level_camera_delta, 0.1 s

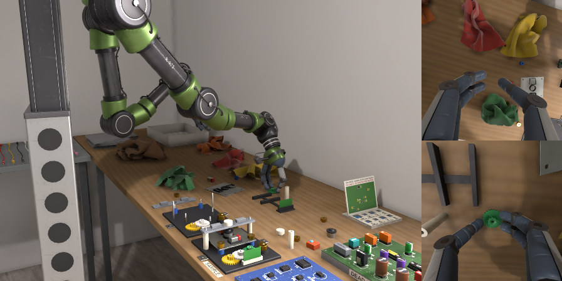R 221 510 1456, -1 100 2, -56 -2 83, 28, tips 0 -23 146, 12 22 147, -12 22 147. L -28 325 1701, 24 96 14, 58 -3 -81, 20, tips 0 20 146, 12 -18 147, -12 -18 147. Base. Camera 1330, 0 22 98, 100 2 0

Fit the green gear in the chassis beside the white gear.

R500502500500500500491t500505500i500495500m500495500 L500500500500500500499t500500500i500500500m500500500
